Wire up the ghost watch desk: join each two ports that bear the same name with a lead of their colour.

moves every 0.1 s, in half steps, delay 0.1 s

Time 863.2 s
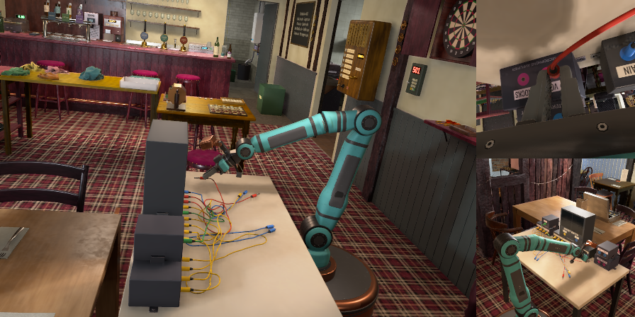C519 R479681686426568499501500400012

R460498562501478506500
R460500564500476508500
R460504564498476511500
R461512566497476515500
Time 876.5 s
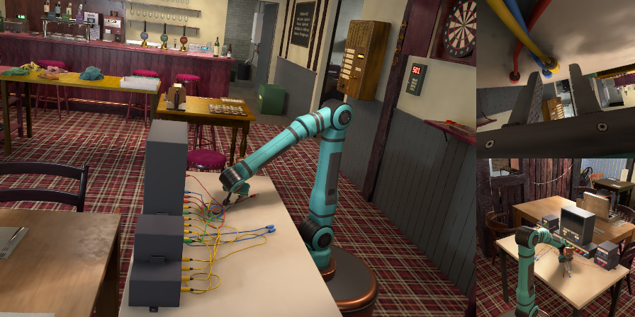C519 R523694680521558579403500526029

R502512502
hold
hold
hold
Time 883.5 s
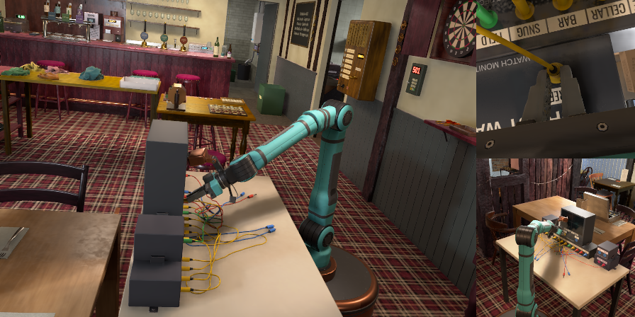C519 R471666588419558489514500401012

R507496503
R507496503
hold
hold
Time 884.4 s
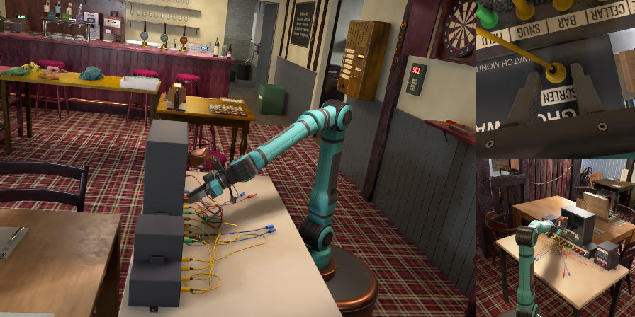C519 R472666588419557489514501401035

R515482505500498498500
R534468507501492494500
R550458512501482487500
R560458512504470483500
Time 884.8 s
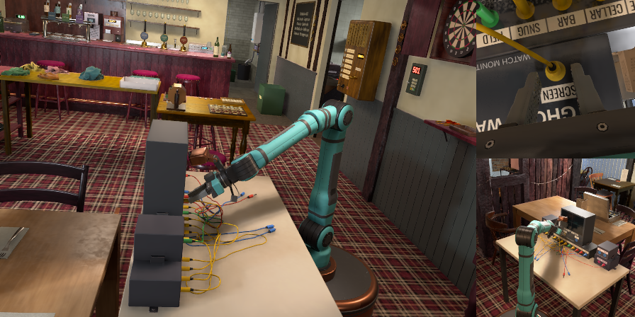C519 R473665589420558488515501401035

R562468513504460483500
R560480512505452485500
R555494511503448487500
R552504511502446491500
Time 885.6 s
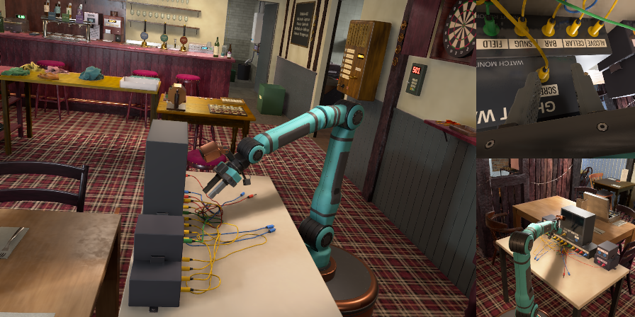C519 R489661592440569459557500418035

R545512509502444498500
R545512509500444498500
R545512509500444498500
R545512509502444498500
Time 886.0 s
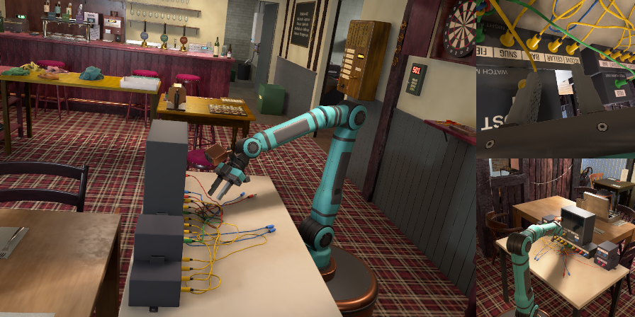C519 R496663594455570445577501437035

R545512511502444500500
R545512511502444500500
R546512513502444500500
R546512513502444500500
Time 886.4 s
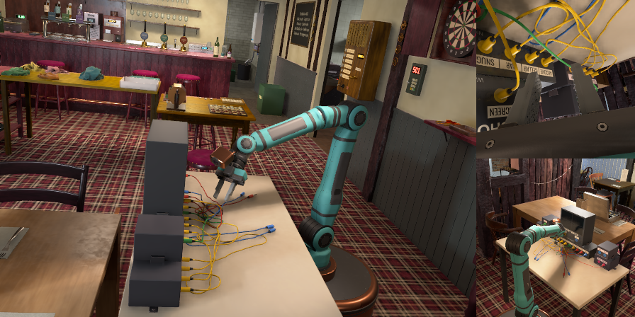C519 R501665595470571436591500458035

R546514513504444499500
R546514513503444497500
R546516513503446497500
R546516513503446497500
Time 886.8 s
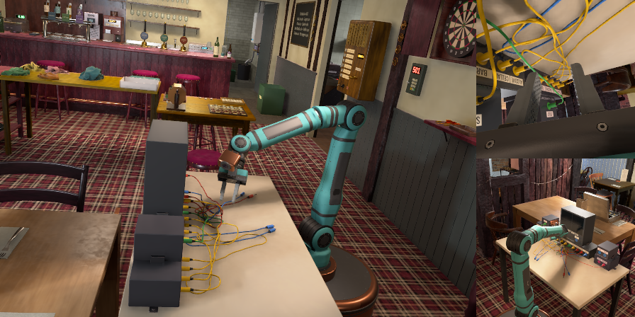C519 R509668597492572431599501489035

R546514513504446499500
R546514515504444499500
R544514515504444499500
R544514515504444499500
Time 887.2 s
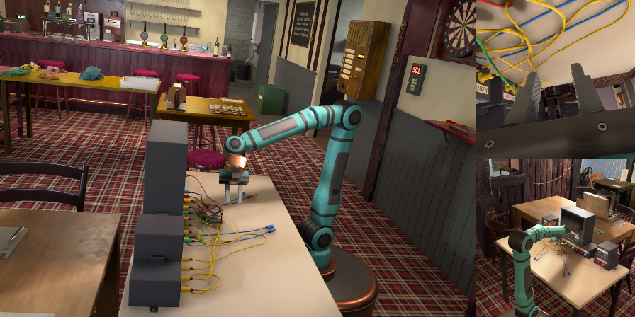C519 R515670598511573433599501517035

R544514515502444500500
R544514515502446502500
R544516515502446502500
R544514515504446501500
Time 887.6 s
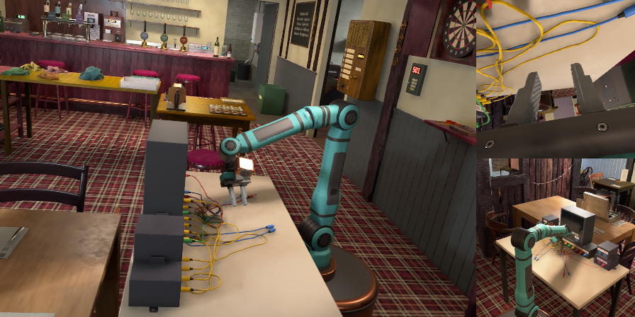C519 R522673600529574440590501545035

R546514515504444501500
R546514515504444501500
R544514515502444502500
R545514517502446502500
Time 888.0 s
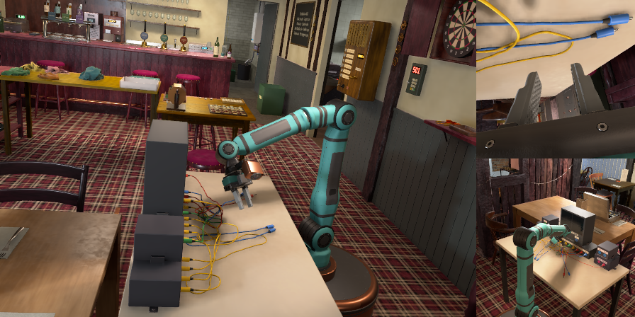C519 R528675602544576452573500568035

R543514517502446502500
R545514517502446502500
R543514517502444502500
R543514517502444502500
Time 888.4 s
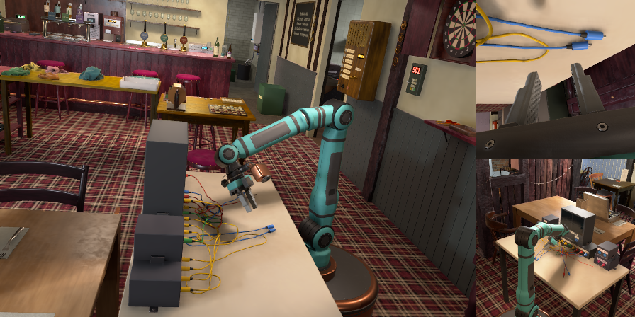C519 R535678605555577467552501586035

R543514517502444502500
R543514517500446502500
R542514516500446502500
R540512516500448502500
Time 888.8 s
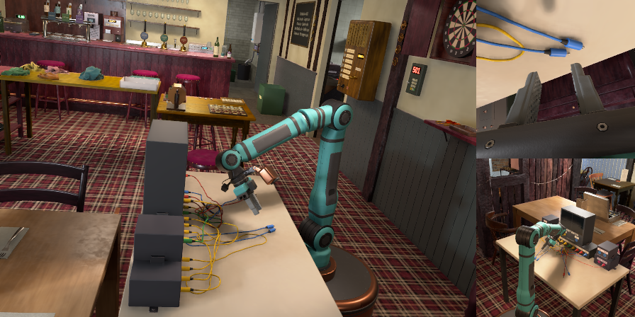C519 R541680607561578484525500597035

R534510513500456502500
R527508513500466502500
R518504508500478502500
hold
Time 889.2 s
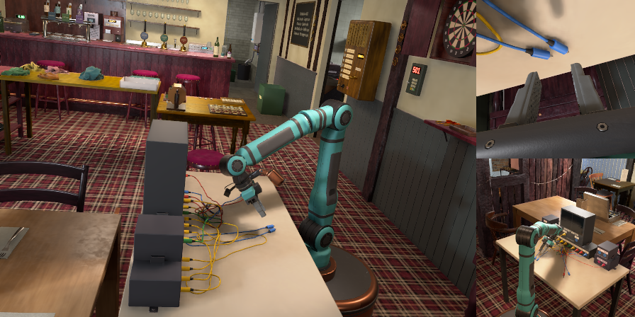C519 R546682609562578498503500600035

hold
hold
hold
R507504503501500494496
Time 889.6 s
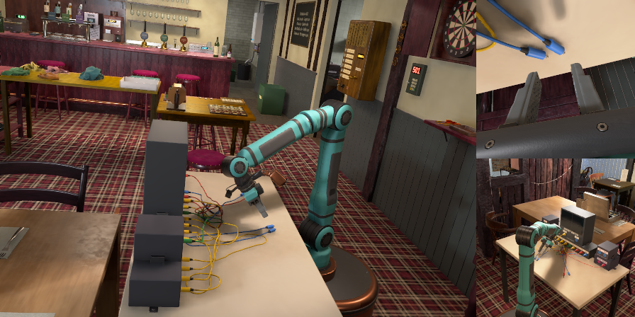C519 R547683610562579503496500600035

R513514503501500487500
R524526505501502477500
R530536506502502469500
R534546507501504465500
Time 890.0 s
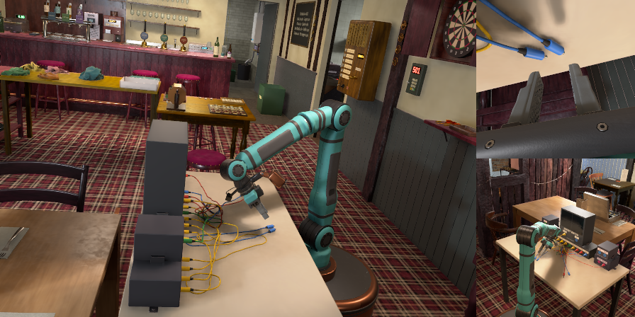C519 R549685610567574503496500600031

R532550505500504463500
R526550505502502469500
R515546505501502477500
R509532502
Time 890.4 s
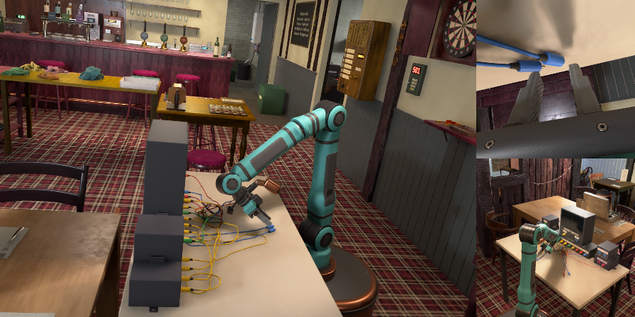C519 R553693610579561502497500600031

hold
R502506502500500498500
hold
hold
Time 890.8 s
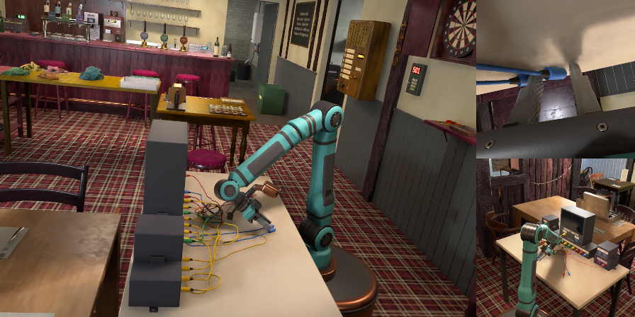C519 R554696611581558502498500600031

hold
R500498502500500500469
hold
hold
R502498502
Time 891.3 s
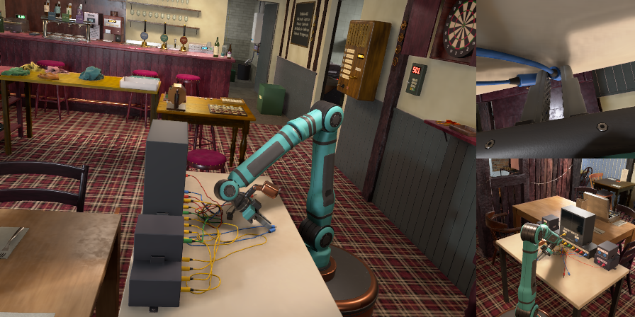C519 R554696611581558502498500600013

hold
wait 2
R498476502500504502500
R497452503499510506500
R489428504501520512500
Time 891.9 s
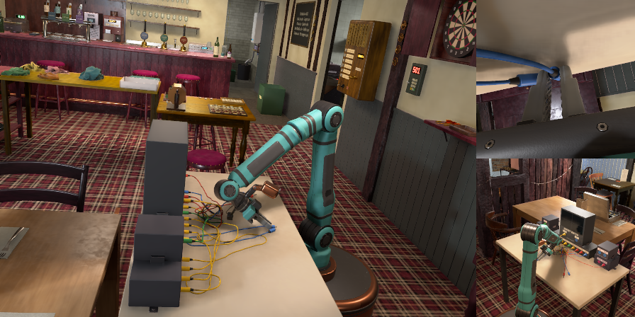C519 R554696611581558502498500600012

R481418506500532518500
R471426508502542518500
R465440509501550514500
R461458508500554508500
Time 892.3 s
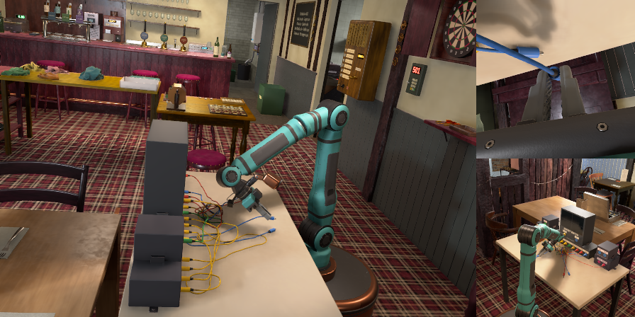C519 R552685611576564492511499599012

R457472509501556504500
R457480509500558502500
R457484509500558502500
R457486509500558502500
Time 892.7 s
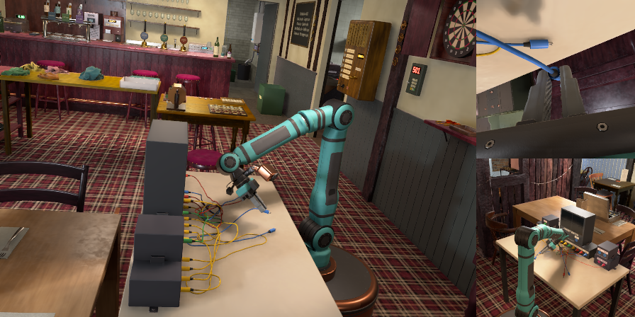C519 R545680612569566472538500592012

R457486509500556502500
R457486509500556502500
R455488510500556500500
R455486512498558500500
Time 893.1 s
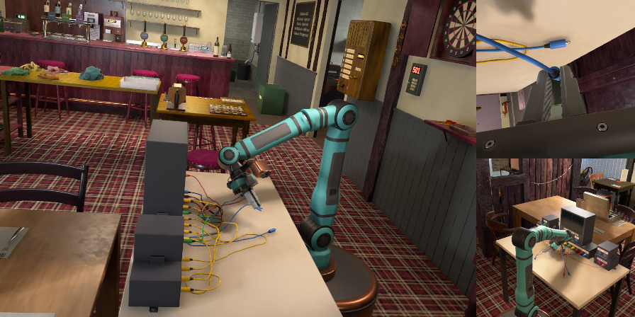C519 R539678614558567453564499577012

R455486510498558500500
R455486510500558502500
R455486512500558502500
R455486512500556502500
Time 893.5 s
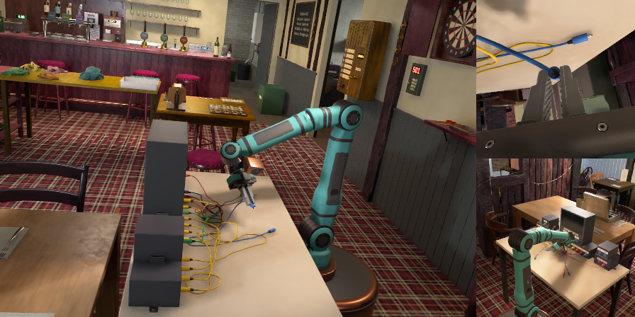C519 R533677615544566439581499558012

R455486512500556502500
R455486512500556502500
R455486510500558500500
R455486512500558502500
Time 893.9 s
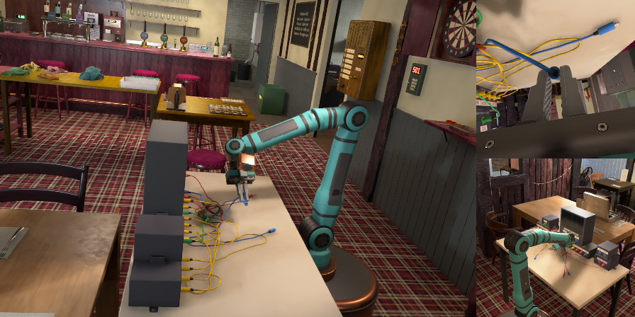C519 R525675616522567429596499529012

R455486512500558502500
R455486512500558502500
R455486512500558502500
R455486512498558502500
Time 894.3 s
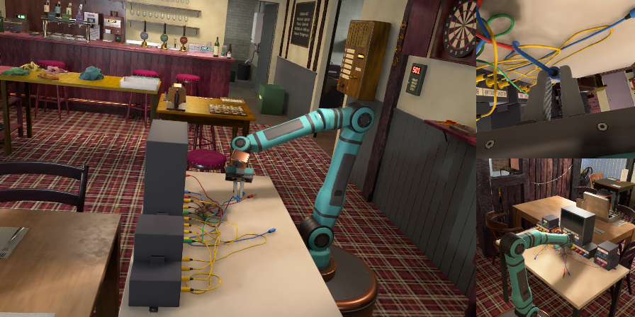C519 R519673618503567426600499503012

R455486512500556502500
R455486512500556502500
R455486512500556502500
R456484514500558502500
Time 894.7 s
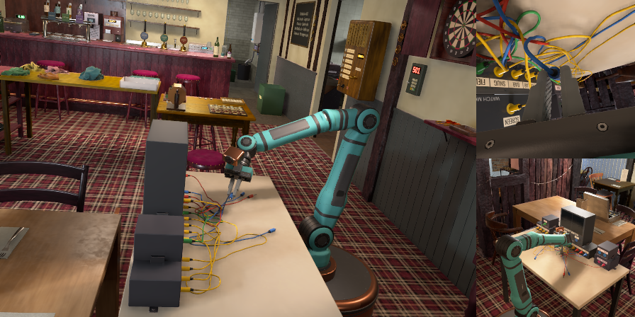C519 R511671620478567429595499470012

R456484514500558502500
R456484514500558502500
R456486514500558502500
R456486514500558502500
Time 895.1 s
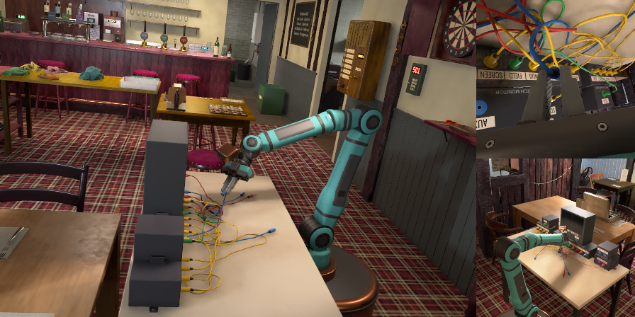C519 R504670622459567439583500444012

R456486514500556502500
R456484514500556502500
R455484512500554502500
R455484512498554502500
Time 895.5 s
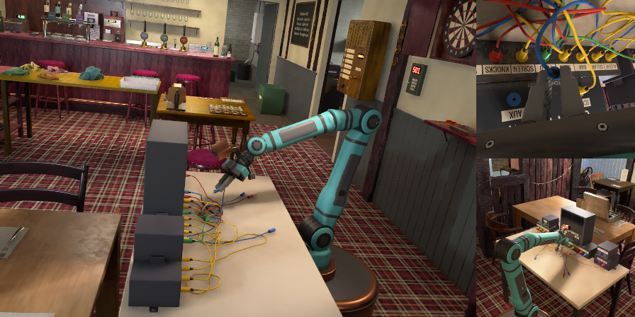C519 R497668624443568454563500422012

R453484510498554502500
R447488511498554502500
R439488511499554504500
R426492510498552511500
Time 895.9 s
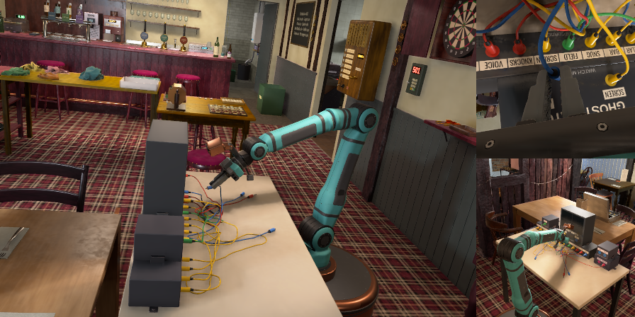C519 R490666625432567471539500408012

R414496508497550517500
R413500504496544519500
R420502501496534519500
R441502500497522515500
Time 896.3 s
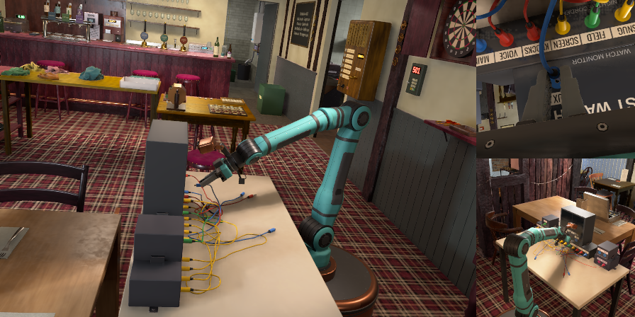C519 R478666627423563489514500401012

hold
hold
R496498501
hold
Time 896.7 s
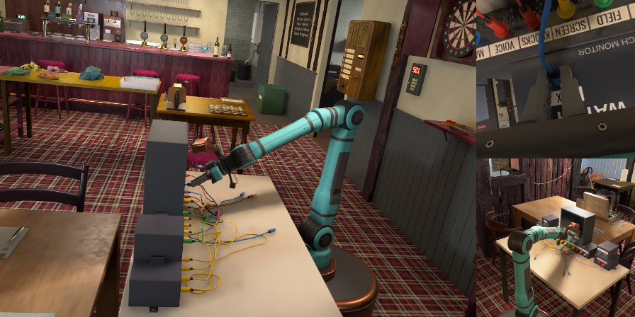C519 R471667627419558496505500400012

hold
hold
hold
hold
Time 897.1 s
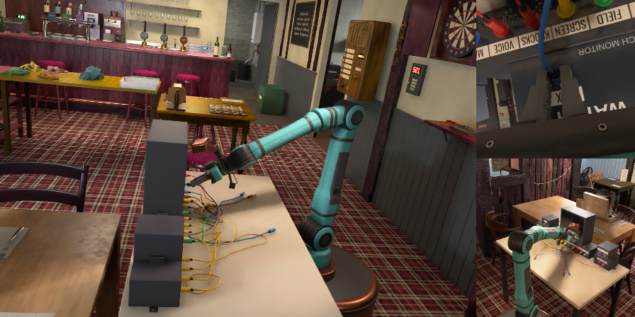C519 R471667626419558496504500400012

R496496501501496504500
R492496500501492504500
R487496499501492504500
R483496497
R479498498499498504500
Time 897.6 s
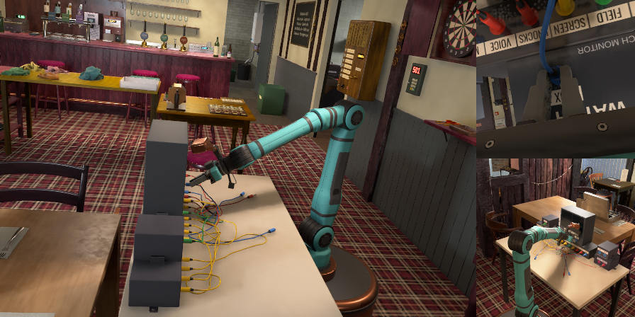C519 R469667626418557494507500400012

R475498497
R472496496499498506500
R479496496
R483496497
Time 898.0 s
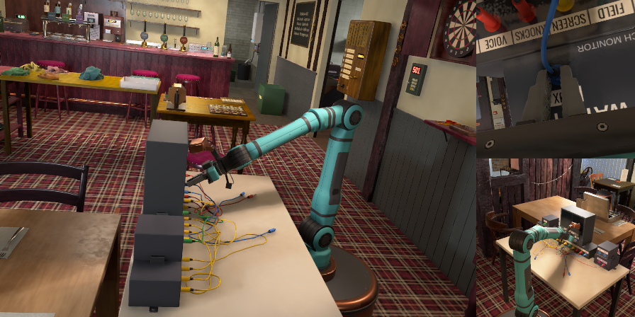C519 R467667626418556494508500400012

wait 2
R496496499498500502500
R504496501500500500500
R508496500
hold
